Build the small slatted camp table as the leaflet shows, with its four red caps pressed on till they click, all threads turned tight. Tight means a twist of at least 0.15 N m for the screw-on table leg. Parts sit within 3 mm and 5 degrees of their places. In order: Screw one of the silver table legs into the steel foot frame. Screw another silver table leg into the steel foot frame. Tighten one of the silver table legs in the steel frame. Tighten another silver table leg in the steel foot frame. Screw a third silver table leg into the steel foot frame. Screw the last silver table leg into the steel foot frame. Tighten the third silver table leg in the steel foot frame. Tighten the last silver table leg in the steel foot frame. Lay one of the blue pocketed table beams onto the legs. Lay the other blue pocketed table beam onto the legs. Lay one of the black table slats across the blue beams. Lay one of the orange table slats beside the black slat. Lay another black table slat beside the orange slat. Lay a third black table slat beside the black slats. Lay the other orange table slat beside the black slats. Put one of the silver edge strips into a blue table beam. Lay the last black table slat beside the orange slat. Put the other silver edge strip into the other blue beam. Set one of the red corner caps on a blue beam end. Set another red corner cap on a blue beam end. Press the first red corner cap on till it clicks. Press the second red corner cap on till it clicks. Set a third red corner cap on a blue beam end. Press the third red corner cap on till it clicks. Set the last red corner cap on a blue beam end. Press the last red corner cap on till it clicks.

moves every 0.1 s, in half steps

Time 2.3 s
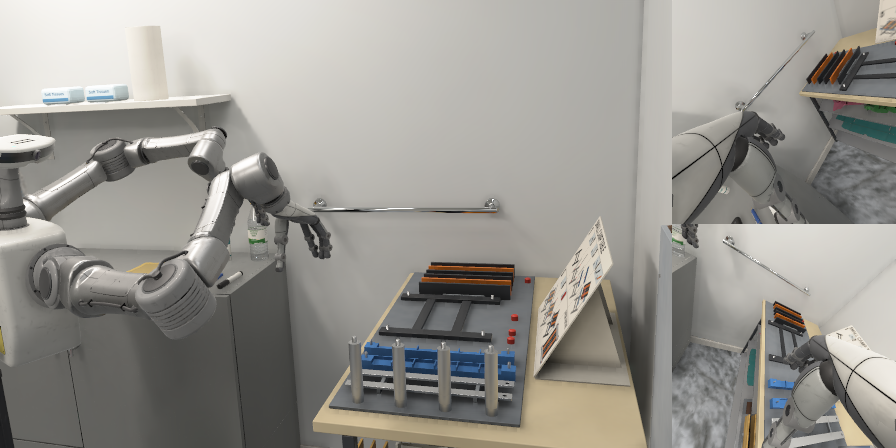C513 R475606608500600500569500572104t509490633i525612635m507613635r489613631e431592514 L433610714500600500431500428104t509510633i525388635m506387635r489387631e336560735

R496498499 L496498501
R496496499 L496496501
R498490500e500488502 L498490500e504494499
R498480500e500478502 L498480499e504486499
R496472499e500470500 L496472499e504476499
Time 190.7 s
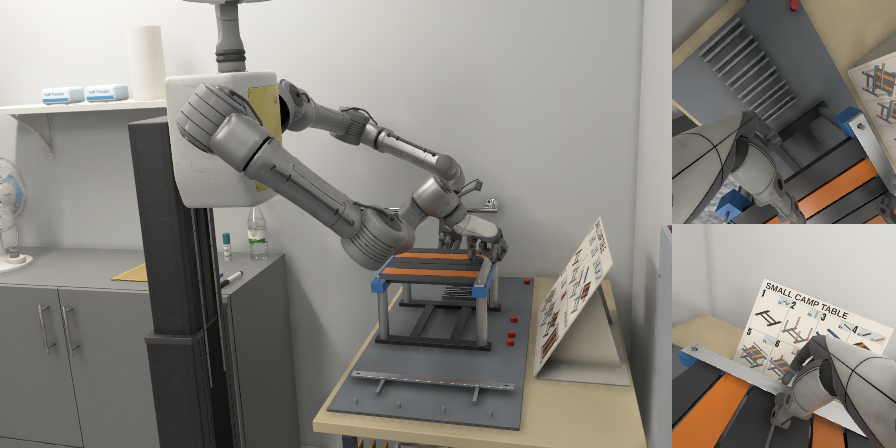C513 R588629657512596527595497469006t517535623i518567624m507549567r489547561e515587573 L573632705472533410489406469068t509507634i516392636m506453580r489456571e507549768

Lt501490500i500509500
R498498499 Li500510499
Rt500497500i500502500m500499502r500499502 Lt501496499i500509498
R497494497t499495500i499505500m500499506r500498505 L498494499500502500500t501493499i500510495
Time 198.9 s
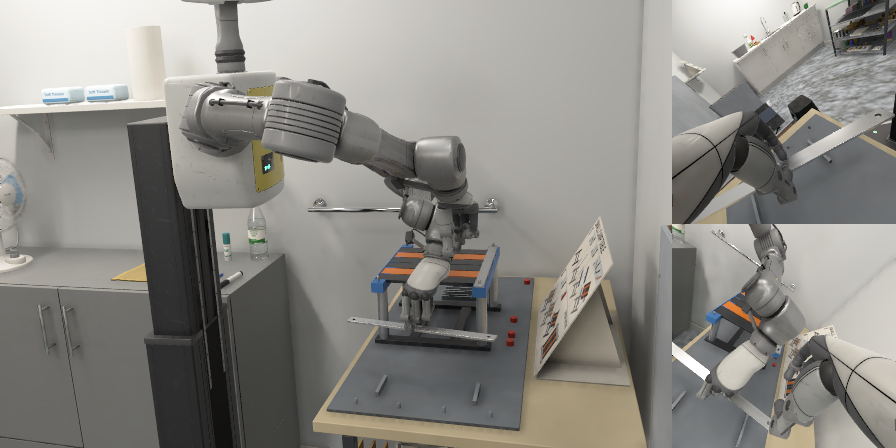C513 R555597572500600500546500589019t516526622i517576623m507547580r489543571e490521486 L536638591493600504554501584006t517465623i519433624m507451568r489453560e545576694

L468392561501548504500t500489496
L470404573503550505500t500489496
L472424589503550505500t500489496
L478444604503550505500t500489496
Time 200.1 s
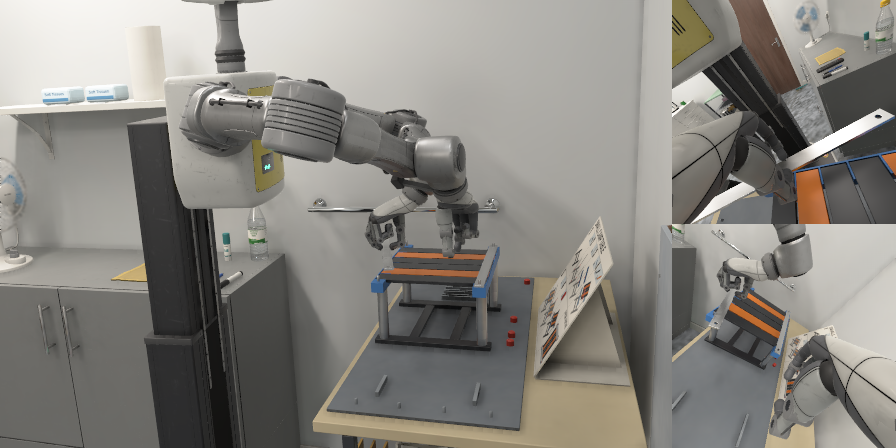C513 R555597572500600500546500589019t516526622i517576623m507547580r489543571e490521485 L526616657495599511600505496006t517465623i519433624m507451568r489453560e545550730

L528518606505540503500t500489496
L526524582502532501500t500489496
L518530549502520501500t500489496
L508530525502510500500t500489496
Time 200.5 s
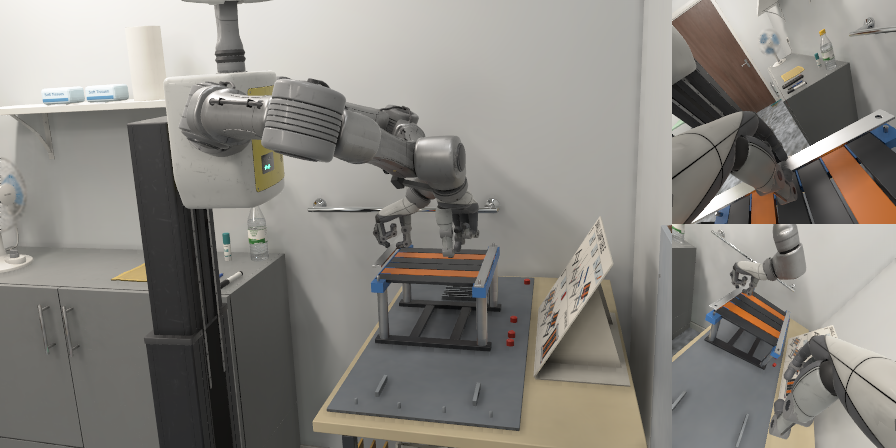C513 R555597573500600500546500589019t516526622i517576623m507547580r489543571e490521486 L531620674496599512597507475006t517465623i519433624m507451568r489453560e541549738

L502520508t500489496
L499506502502502500500t500489496
Lt500489496
Lt501489496
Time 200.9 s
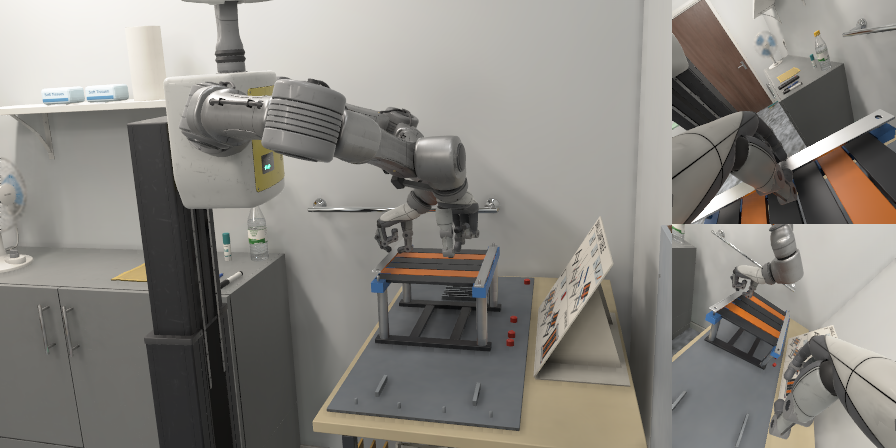C513 R555597572500600500546500589019t516526622i517576623m507547580r489543571e490521486 L532624675497599514596507472006t517465623i519433624m507451568r489453560e540550737

Lt501489496
Lt501489496
Lt501489496
Lt501489496
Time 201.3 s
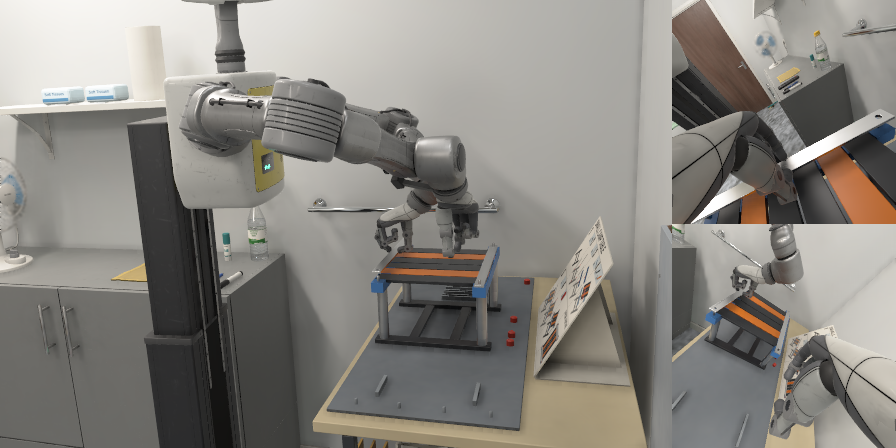C513 R555597572500600500546500589019t516526622i517576623m507547580r489543571e490521486 L532624675497599514596507472006t517465623i519433624m507451568r489453560e540550737

Lt501489496
Lt501489496
Lt501489496
Lt501489496
Lt501489496
L498500499t501489496
Lt501489496
Lt501489496
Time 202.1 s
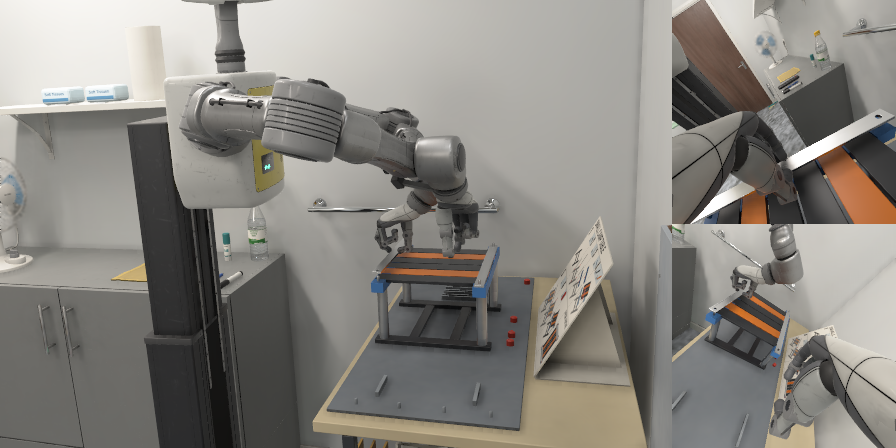C513 R555597572500600500546500589019t516526622i517576623m507547580r489543571e490521486 L532624675497599514596507472006t517465623i519433624m507451568r489453560e541550737

Lt501489496
Lt501489496
L498500500t501489496
L498504500502500500500t501489496
L498508500t501489496
L498506500t501489496
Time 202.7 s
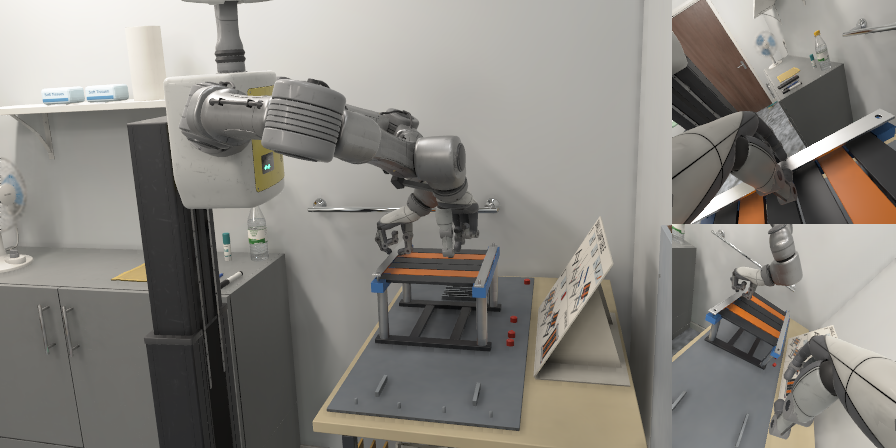C513 R555597572500600500546500589019t516526622i517576623m507547580r489543571e490521486 L532625675497599515596507472006t517465623i519433624m507451568r489453560e541551737

L498504500t501489496
L498504500t501489496
L498506500t501489496
L498508500t501489496
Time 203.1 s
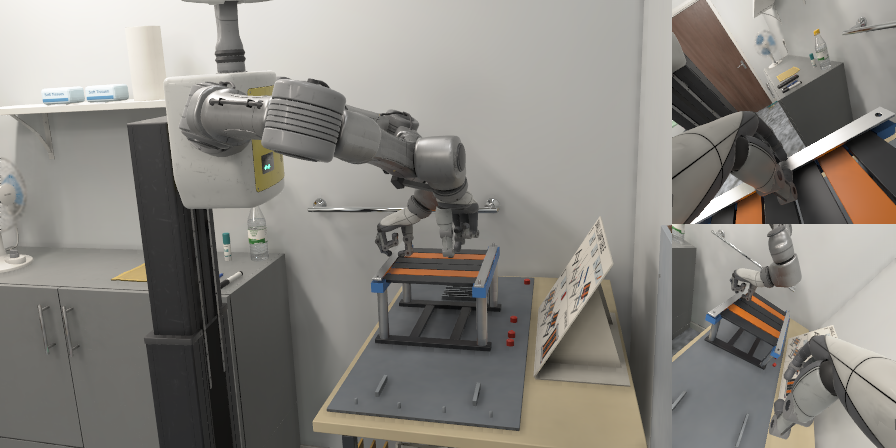C513 R555597572500600500546500589019t516526622i517576623m507547580r489543571e490521486 L532626675497599515596507472006t517465623i519433624m507451568r489453560e541552736

L498508500t501489496
L498508500t501489496
L498510500t501489496
L498498500t501489496
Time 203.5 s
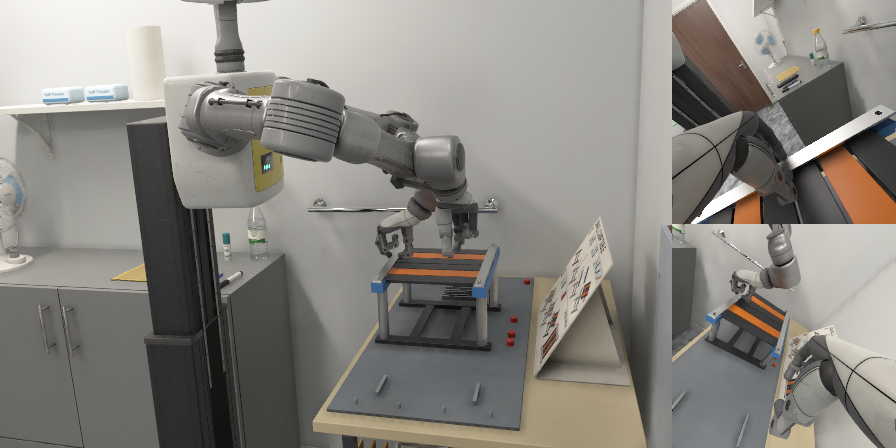C513 R555597572500600500546500589019t516526622i517576623m507547580r489543571e490521486 L532627675497599515596507472007t517465622i519433624m507451568r489453560e540553736

Lt500489497
Lt501489496
Lt501488496
Lt501489496
Lt501488496
L496498501500498500500t501488496
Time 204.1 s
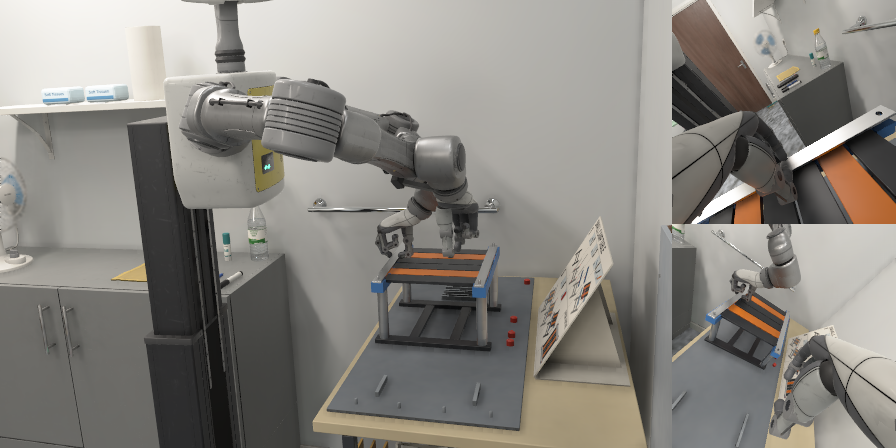C513 R555597572500600500546500589019t516526622i517576623m507547580r489543571e490521486 L532627675497599515596507472006t517465622i519434624m507451568r489453560e540553736

L496496501t501488496
L496496501500498500500t501489496
Lt501489496
Lt501489496
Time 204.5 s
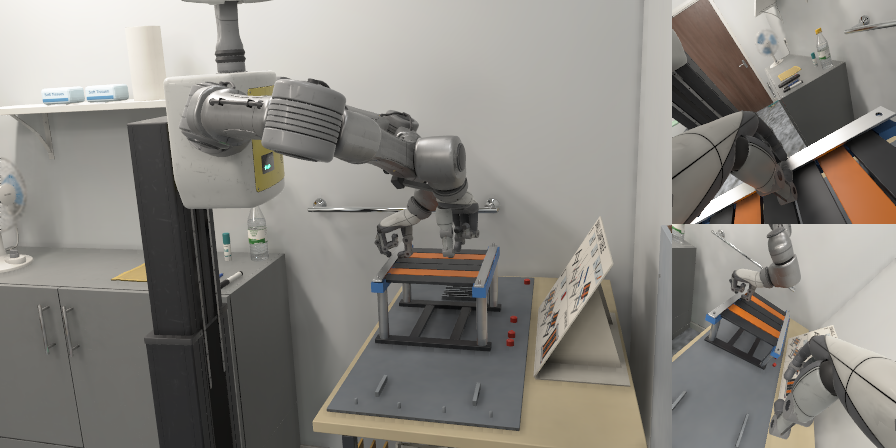C513 R555597572500600500546500589019t516526622i517576623m507547580r489543571e490521486 L532627675496599515596507473006t517465622i519434624m507451568r489453560e540552737

L498502500498500500500t501489496
L499504502t501489496
L499506502496500501500t501489496
L498506500496500501500t501489496
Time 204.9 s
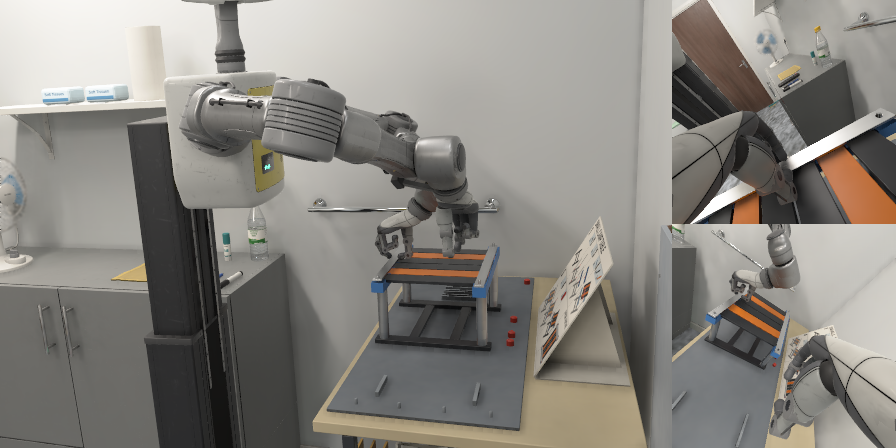C513 R555597572500600500546500589019t516526622i517576623m507547580r489543571e490521486 L532628675496599513596508473006t517465622i519434624m507451568r489453560e540553737

L498508500496500501500t501489496
L498506500496500501500t501489496
Lt501489496
L498498500502500500500t501489496
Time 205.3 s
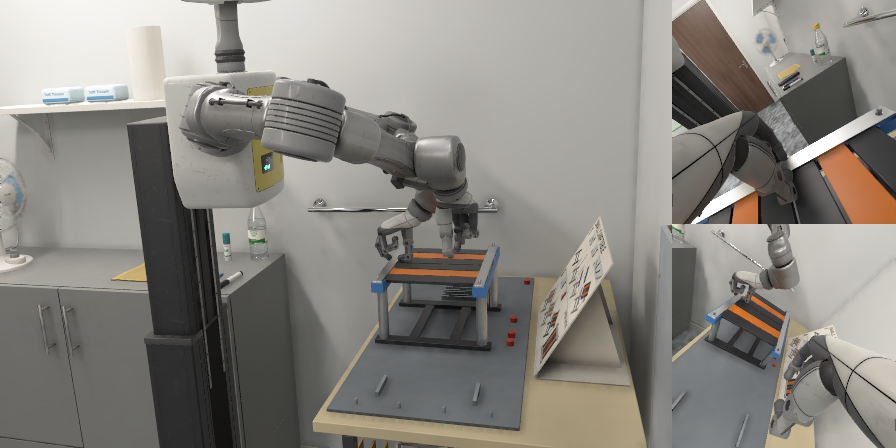C513 R555597572500600500546500589019t516526622i517576623m507547580r489543571e490521486 L532629675495599511596508473006t517465622i519434624m507451568r489453560e539553738

L498498500502500500500t501489496
Lt501489496
Lt501489496
Lt501489496
Lt501489496
R502498510500498500500 Lt501493498i501507497
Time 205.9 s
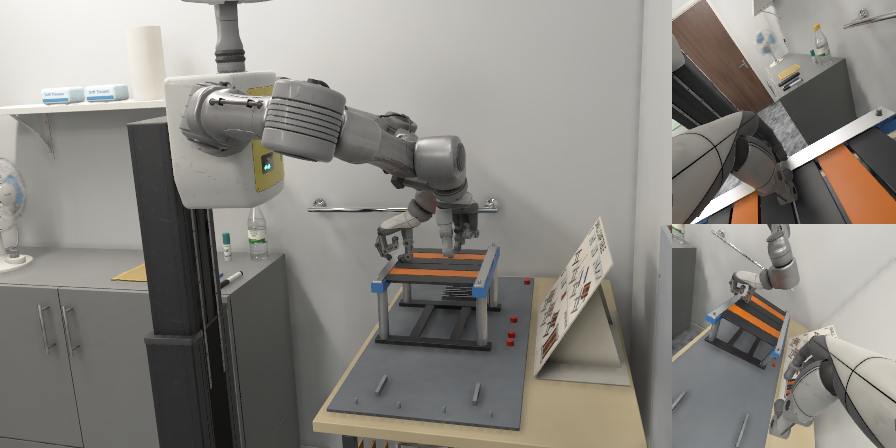C513 R555597572500600500546500589019t516526622i517576623m507547580r489543571e490521486 L532629675495599512596508473006t517465622i519434624m507451568r489453560e539553737

R517496527500490500500t500503500i500497499m500500499r500500499 L498500500t500499500i500501500
R535492551500482500500t500500501i500499500m500499500r500500501 Lt500501500i500499500
R551488574500474500500t500501500i500499500r500500501 L499502502
R561486590500470500500i500500501m500500501 Lt500502500i500498500
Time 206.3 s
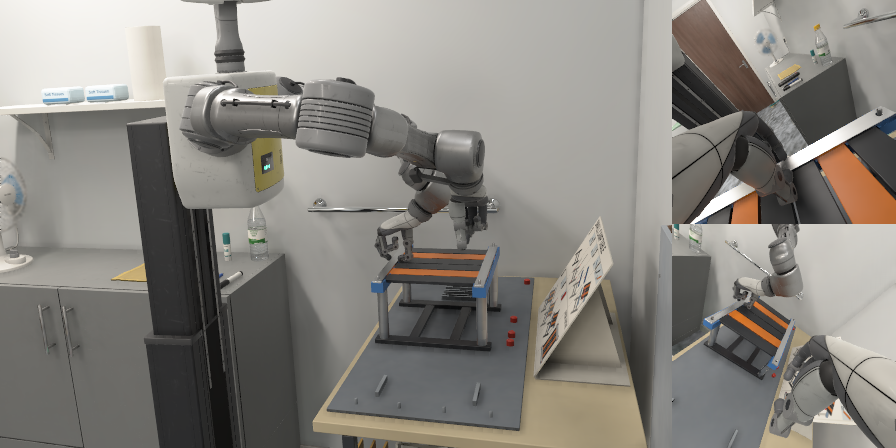C513 R563596584500600500532500595017t516527622i517574623m507547580r489543572e501522493 L532629675495599512596508473008t517465622i519433624m507451568r489453560e539554737

R567486599500466498500 Li500498500
R570486602500466498500r500500499 L500492502500496500500t499505500i499495500
R570484602500464498500 L505472505500490498500t499507500i499491500m500501505r500502504
R570484602500464500500e586518623 L518462514500478498500t499507500i498493500m500501506r500503507
